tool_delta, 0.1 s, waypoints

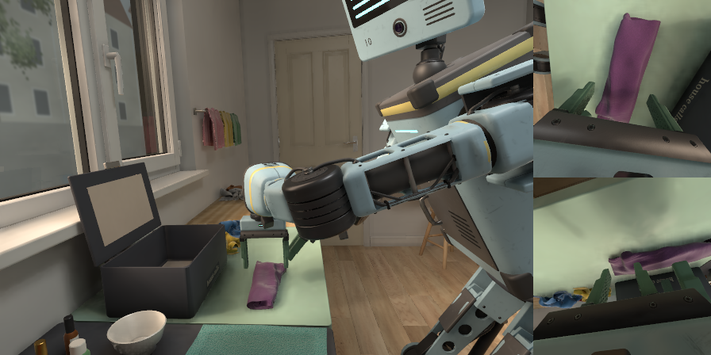R 50 337 866, -61 79 8, -12 0 -99, 41. L -20 329 781, 0 100 0, -100 0 9, 92. Base. Camera 389, -1 14 99, 100 5 0

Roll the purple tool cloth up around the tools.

R504510511500500500495 L501502506 B500500500
